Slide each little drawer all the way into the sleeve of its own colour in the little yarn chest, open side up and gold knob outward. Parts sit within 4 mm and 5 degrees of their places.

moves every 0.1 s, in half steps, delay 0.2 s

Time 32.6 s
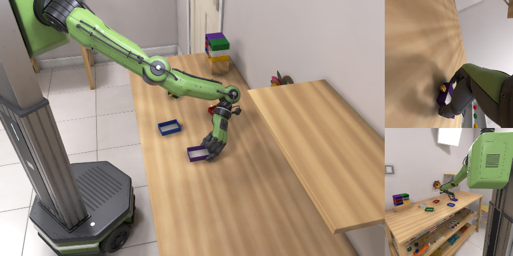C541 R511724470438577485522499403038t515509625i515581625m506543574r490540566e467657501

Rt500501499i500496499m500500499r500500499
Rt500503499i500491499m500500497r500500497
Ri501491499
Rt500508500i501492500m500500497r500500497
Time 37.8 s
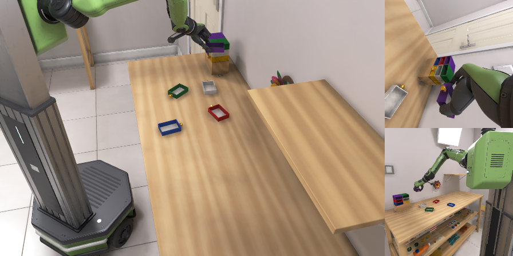C541 R513678597565576502498499600033t515512624i515576625m506545564r490542558e479584528

B500500556
B500500543
B500500528
R500500496 B500500513
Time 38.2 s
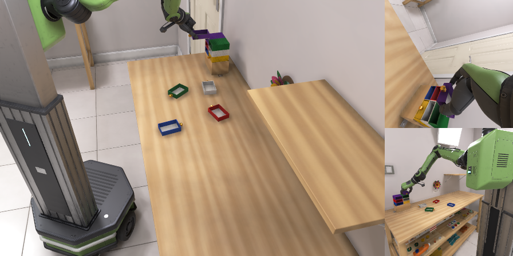C541 R498678625564576513480499598033t515513624i515576625m506545564r490542558e478584549

R503500495
hold
hold
hold
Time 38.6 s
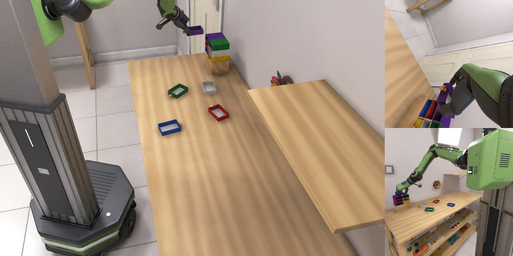C541 R495678630564576516477499597033t515513624i515576625m506545564r490542558e477584551

hold
R500504500t502507499
R500516500e500516500
R500534500e500534500
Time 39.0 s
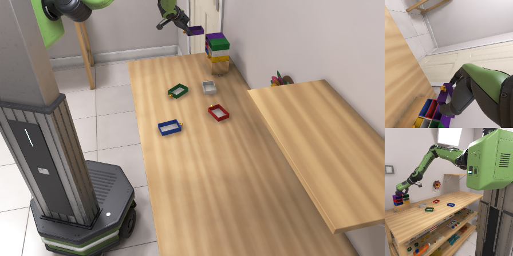C541 R495678629564576516477499597033t515512624i515576625m506545564r490542558e477584552

R499548502e498544503
R499550502e499544506
R499546502e500546500
R500532500e501538494
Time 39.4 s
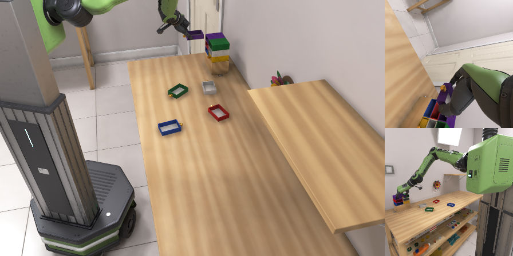C541 R495685629563576515477500597033t516512624i515576625m506545564r490542558e477593552

R500514500t499508500e500520496
hold
hold
hold
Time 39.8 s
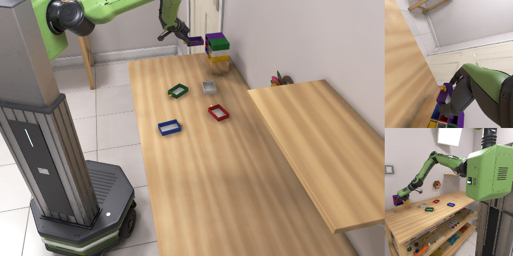C541 R495691630564576516477499597033t516512624i515576625m506545564r490542558e477597551

hold
R512500500
R525500501499502497500
R525498501
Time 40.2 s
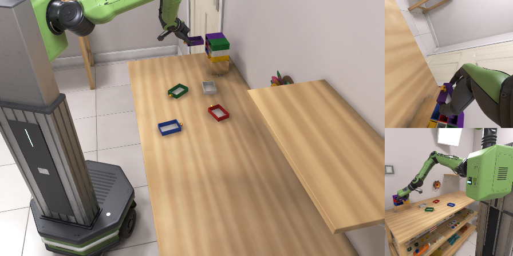C541 R496691630564576516477499597033t515512624i515576625m506545564r490542558e478598551

R517498503
R511498504
R511498504499500502500
R514500504
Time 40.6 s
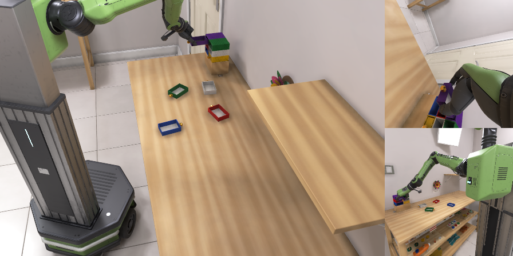C541 R500691630564575515477500597033t515512624i515576625m506545564r490542558e478598551

R514500504
R511498502500502500500
R502500501
hold
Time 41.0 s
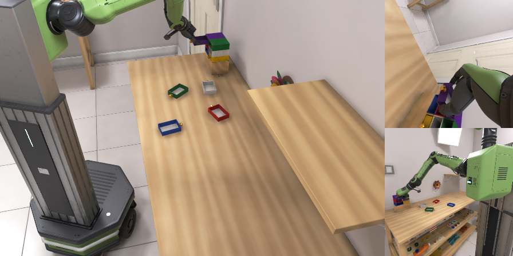C541 R503690631564576515478500598033t515512624i515576625m506545564r490542558e478598552

hold
hold
hold
R512498503501500503500
R526496506500500504500
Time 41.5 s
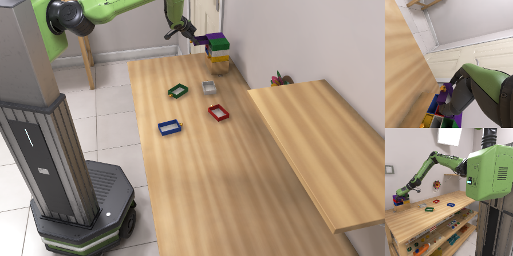C541 R503691631564576514478500598033t515512624i515576625m506545564r490542558e477598552

R533496510498502503500
R531498511498504503500t500506500i500495500
R518498508t500502500i500498500
Rt500499500i500501500
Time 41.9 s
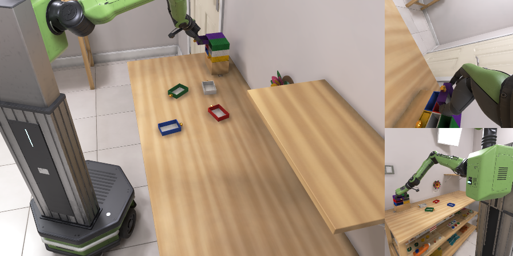C541 R509690632562578513480500598033t515512624i515577625m506545564r490542558e477598554

R501500498t500498500i500502500
Rt500497500i500503500
R500500500t500496500i500504500
Ri500505500m500499504r500499504
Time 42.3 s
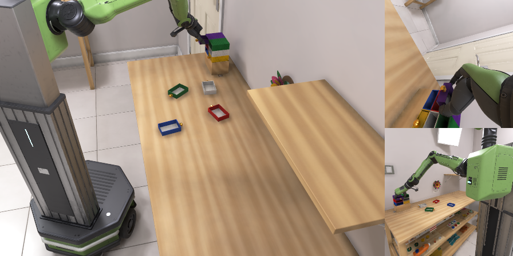C541 R510690632562578512480500598037t515510624i515579625m506545564r490542558e477598554

Rt500499500m500500506r500499505
R496500500t500498500i500505500m500500506r500499505
R478500494503498499500t500495500i500507500m500500505r500499504
R459502490m500499504r500499503
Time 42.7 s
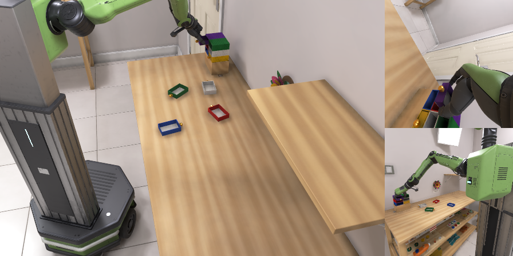C541 R510690633562578512480500598042t515507624i515585625m506544570r490541563e477598554

R451504501t500497500
R452506518498502499500r500500501
R459508531496502500500
R469506537
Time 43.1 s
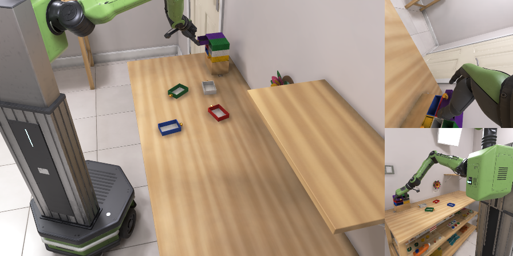C541 R501691633562577513480500598049t515503625i515590625m506543574r490540566e475596557

R491500532
R511498525500502500500
R528498516499502502500
R537498512497502501500
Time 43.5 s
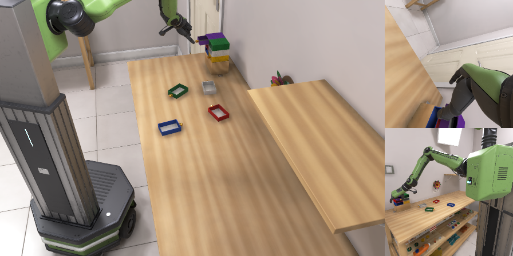C541 R498692640562578511481501598049t515503625i515590625m506543574r490540566e470593569

R539498509
R536498509498502499500
R532498509498502499500
R525500508498502499500
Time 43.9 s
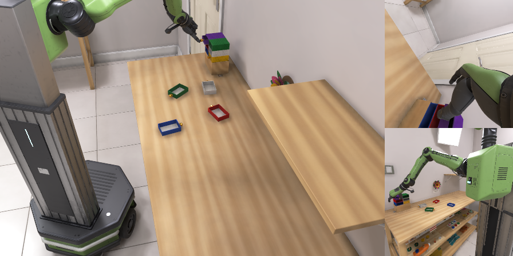C541 R506691642562578509483503598049t515503625i515590625m506543574r490540566e470594571

R514502504
R502500501
R484498495501498498500
R470498492503498499500
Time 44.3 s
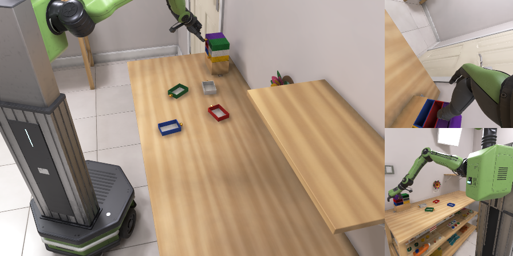C541 R509692643562578507484504599049t515502625i515590625m506543574r490540566e469595572

R467500490
R470500492502498501500
R480500495
hold
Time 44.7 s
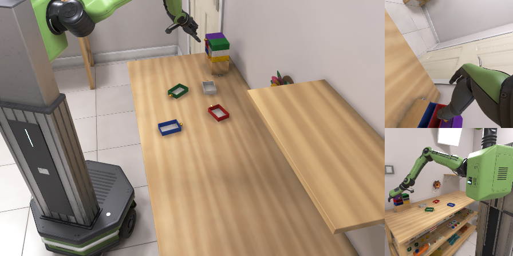C541 R503691641562578509482502598049t515503625i515590625m506543574r490540566e470594570

hold
hold
R500496500
R500486500e500488500
R500474500e499474502
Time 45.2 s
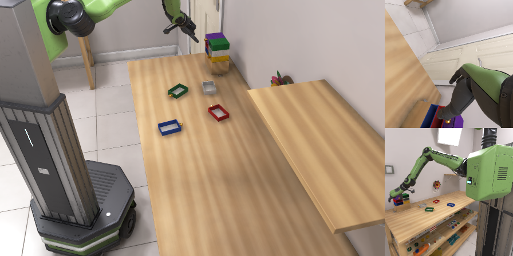C541 R502691641562578510482502598049t515503625i515590625m506543574r490540566e470594570

R498460499e500460500
R498450499e500454496
R498440499e503450490
R498444499e502450492
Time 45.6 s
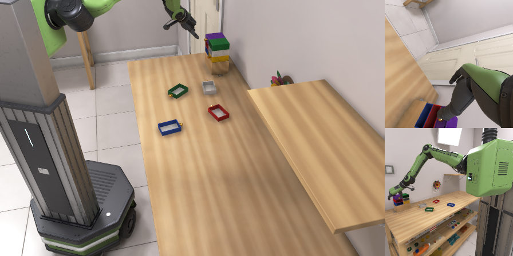C541 R502683641562578510482502598049t515503625i515590625m506543574r490540566e470586569

R498450499e500454496
R499454502e500456500
R499454502e500456500
R500452500e500454500
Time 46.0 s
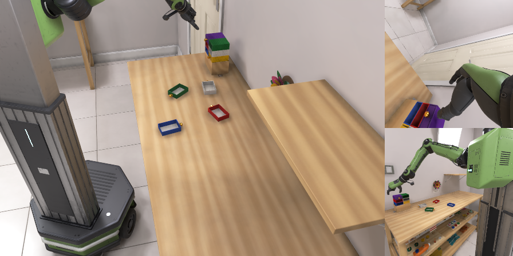C541 R502672641562578511481501598049t515503625i515590625m506543574r490540566e470575568

R498454499e500456500
R498452499e501454498
R498454499e500456500
R500458500e498456503
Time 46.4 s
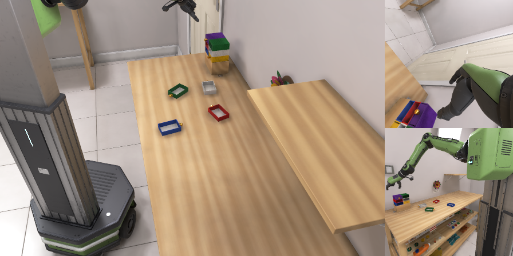C541 R502662641562578511481501598049t515503625i515590625m506543574r490540566e470565569

R500468500e497462510
R500480500e499478506
hold
hold
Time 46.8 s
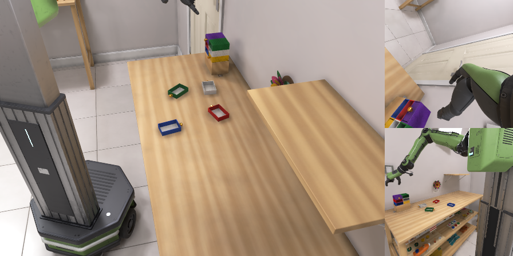C541 R502655641562578510482502598049t515503625i515590625m506543574r490540566e470558570

R495512476494492503500
R490524450490484506500
R486534429489480510500
R484542424491476511500
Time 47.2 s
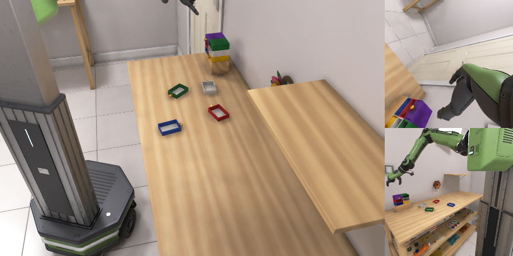C541 R501658636560579510476506597049t515503625i515590625m506543574r490540566e473559564

R483552423494472510500
R482560424497470510500
R478570422499468509500
R475578420502466508500
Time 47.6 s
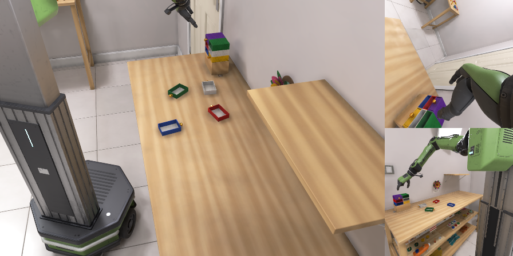C541 R497669620551584517457508590049t515503625i515590625m506543574r490540566e481571542

R472584417508464507500
R471586414510464506500
R470584413511466504500
R469578410513468501500
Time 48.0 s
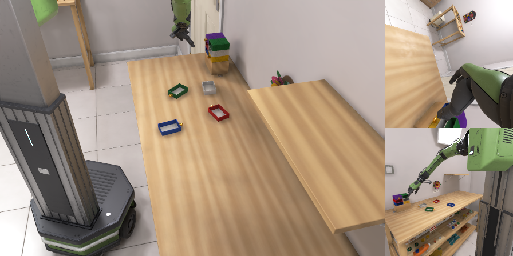C541 R491686603540585533435501576049t515503625i515590625m506543574r490540566e482592519

R466570411516472500500
R466564408517474498500
R466556408518478497500
R464550407519480495500
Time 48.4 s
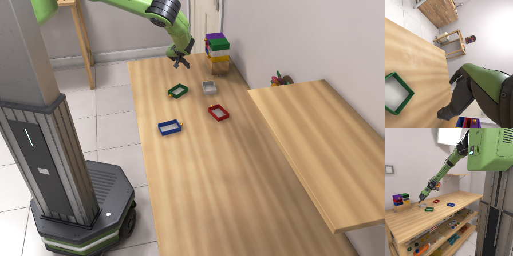C541 R484700587532581549422493562049t515503625i515590625m506543574r490540566e477605507

R461544408523482493500
R462540411525486489500
R471532430525494485500
R481524454522498485500
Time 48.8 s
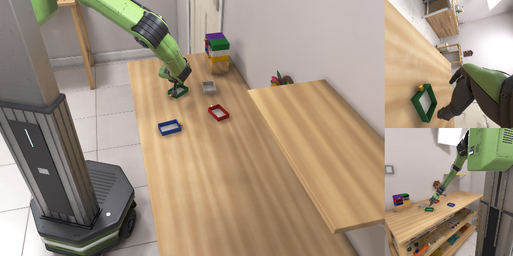C541 R475711566528569567413488548049t515503625i515590625m506543574r490540566e463619490

R489512480514500492500
R496504495
hold
hold
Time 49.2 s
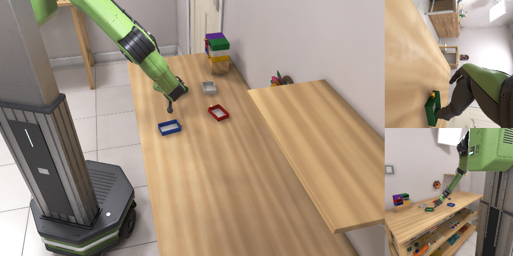C541 R472714560531559575412489546049t515503625i515590625m506543574r490540566e457625485

R502510517484512504500
R504518533468524507500
R510518527467526504500
R515518511478522499500
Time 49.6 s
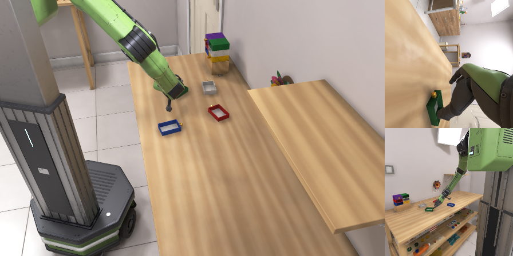C541 R473717563535568565416492554049t515503625i515590625m506543574r490540566e458624486

R514518504493514492500
R509518505508506486500
R507518508515504486500
R506520510515504486500t500503500i500496500
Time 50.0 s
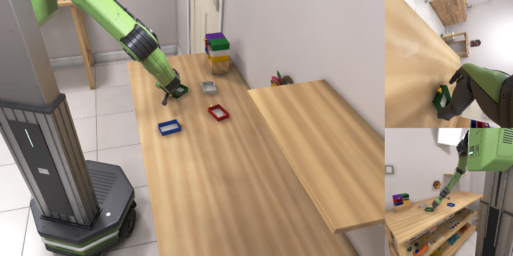C541 R476721564545570555423500563049t515503625i515590625m506543574r490540566e457626486

R506518510514504487500t500504500
R505516507511502490500t500508500i500492500
R502508504506502494500t500511500i500488500
Rt500511500i500488500
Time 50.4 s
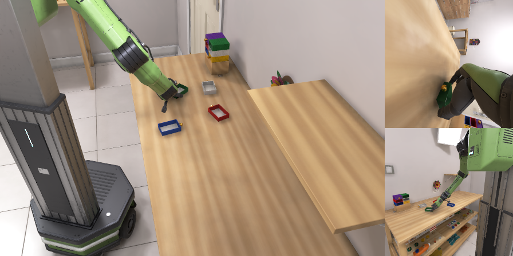C541 R478724566552560561424500565042t515507625i515586625m506543574r490540566e450635486

Rt500510500i500494500
Rt500501500i501497500
Rt500504499i501493499m500500497r500500498
Rr500500497
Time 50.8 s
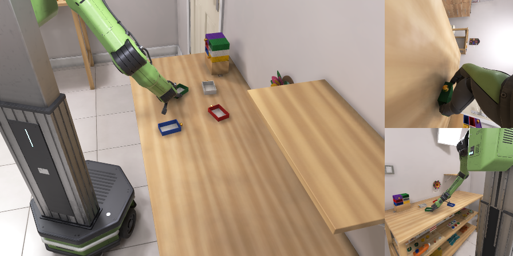C541 R478724566553559561424500565033t515513625i515579626m506543574r490540566e449636486

Rt501508499i501492499m500500497r500500497
Rm500500497r500500497
Rm500500497r500500497
Ri500492499m500500497r500500497
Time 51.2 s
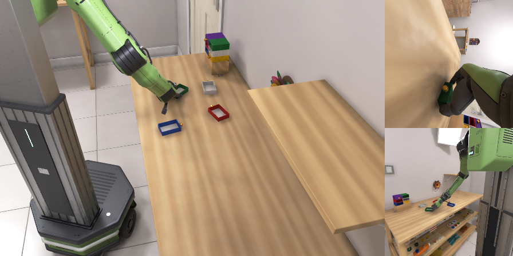C541 R478724566553559561424500565033t515513624i515577625m506543570r490540562e449636486

hold
Rm500500497r500501498
R500490500499496502500
R503470499499488506500
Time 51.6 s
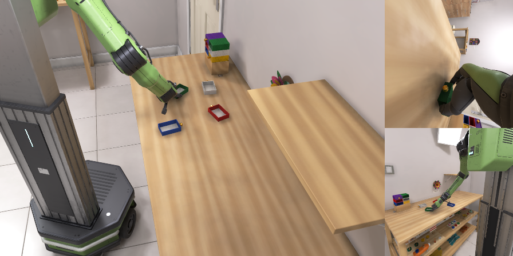C541 R478724566553559561424500565032t515513624i515577625m506543567r490540559e449636486

R508460514498488508500m500501499r500501499
R514462543495496504500
R519464574495508501500
R526464594494520499500
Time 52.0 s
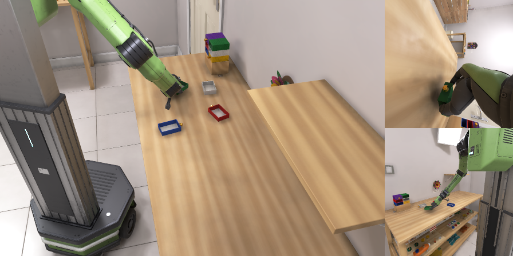C541 R479718570547562563420499560033t515513624i515577625m506544564r490542558e456629488

R531460601497528498500
R531456601498534496500
R531450597500540496500
R533442594500542496500
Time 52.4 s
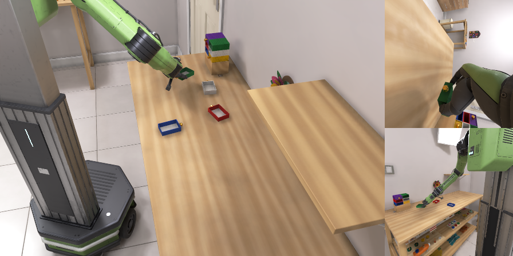C541 R486709590558564551433502574033t515513624i515577625m506544564r490542558e461630495

R533434586502546497500
R534432580504548498500
R533442563504544498500
R529462542501536498500
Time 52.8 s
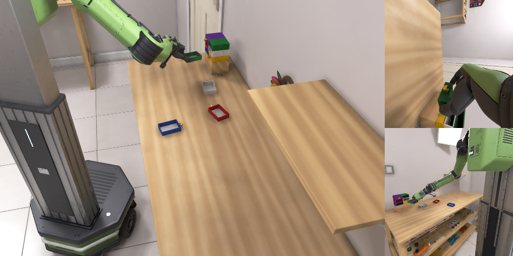C541 R494696608573562530461501592033t515513624i515577625m506544564r490542558e460638504

R520480525500524500500
hold
R503496502
hold
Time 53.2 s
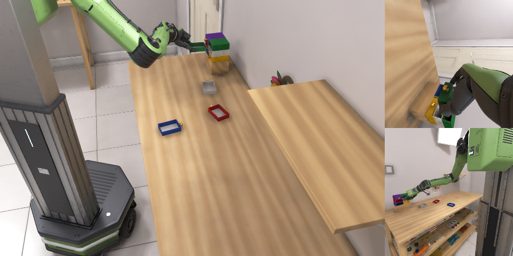C541 R498690613577562516479501598033t515513624i515577625m506544564r490542558e458644511

hold
R514500504502498497500t499508499
R526500506501498494500
R525500505
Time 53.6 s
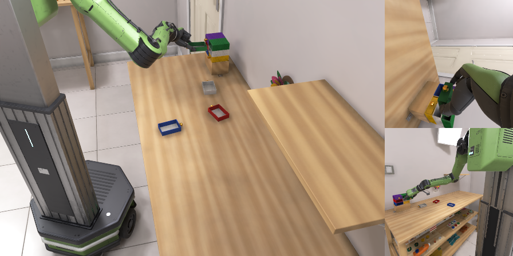C541 R500690614578561517478501598033t515513624i515577625m506544564r490542558e458643511

R518500506
R514500504501500498500
R511502504501500498500
R511502504
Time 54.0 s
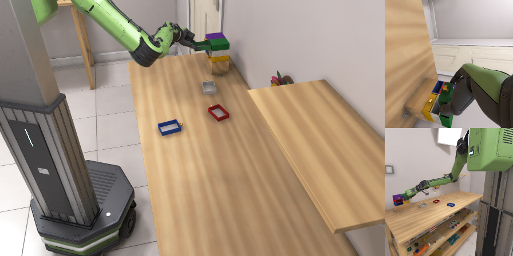C541 R504690615579559517478501598032t514513624i515577625m506544564r490542558e459644513

R514502504499500497500
hold
hold
hold
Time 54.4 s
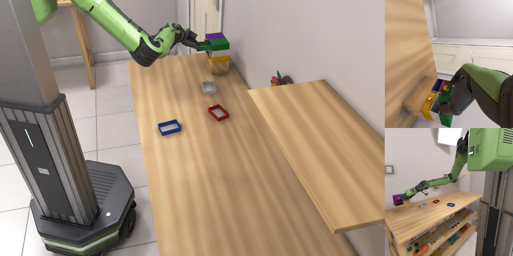C541 R507691615580557517478501598032t514513624i515577625m506544564r490542558e459644514

R513500505501502498500
R527502509502502497500t501507500
R532502509502502497500
R530502508502502497500t501505500i501494500
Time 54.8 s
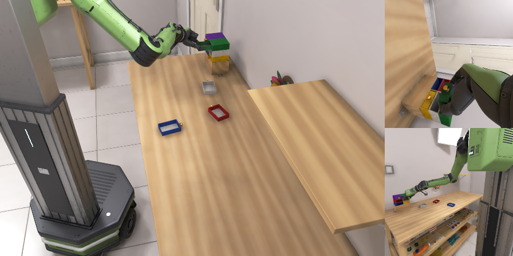C541 R509691616581556517479501598032t514513624i515577625m506544564r490542558e459645516

R518500506501502498500t500502500i500498500
Rt499500500i500501500
Rt500498500i500502500
Rt500497500i500503500
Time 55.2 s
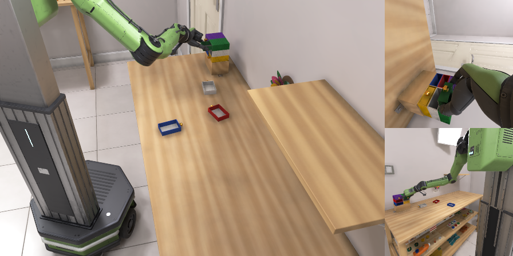C541 R513691617582555517480500598034t515512624i515578625m506544564r490542558e459645518

R500500500t500496500i500504500
Ri500505500m500499504r500499504
Rt500499500m500500506r500499505
R496500500t500498500i500504500m500500506r500499506
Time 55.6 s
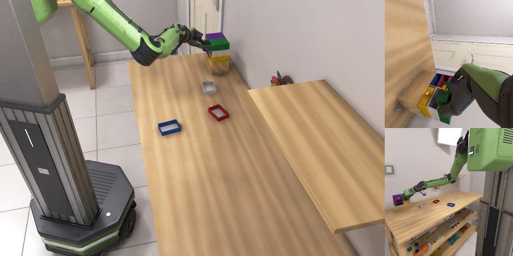C541 R513691617582555517480500598040t514508624i515583625m506544565r490542558e459645518

R479498497497498501500t500495500i500507500m500500505r500499504
R460498488495498504500m500500504r500499503
R460498474494498506500r500500502
R465500461493498508500
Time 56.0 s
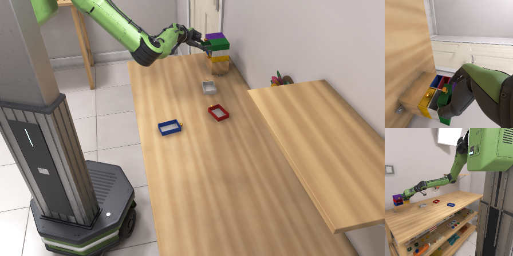C541 R509691616581556516479502598047t515504624i514590626m506544573r490540565e458645516

R474500453492498507500
R484500451492500507500
R500498461493500505500
R515498474
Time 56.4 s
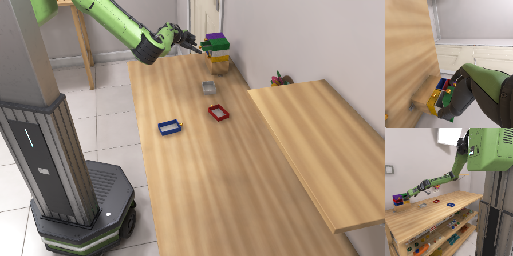C541 R504691607578561514478506597049t515503624i514591625m506544574r490540566e463637508

R528498491500502500500
R537498503504502498500
R542500508505500496500
R541500510505500496500
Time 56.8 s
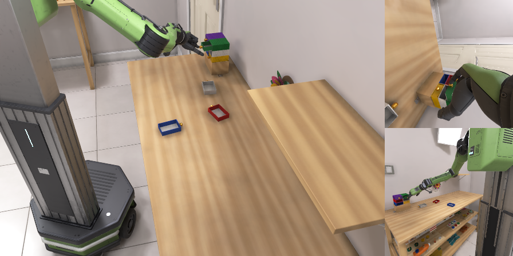C541 R509690604578561513479506597049t515503624i515591625m506544574r490540566e466631507

R533502507505500496500
R525502508
R514500504
R502500501
